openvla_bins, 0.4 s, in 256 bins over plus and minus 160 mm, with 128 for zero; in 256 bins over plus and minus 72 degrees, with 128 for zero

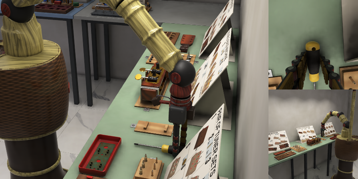R 146 197 1233, 1 89 46, -34 44 -83, 32. Camera 779, 0 -88 -47

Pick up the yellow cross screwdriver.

128 104 115 128 128 128 51
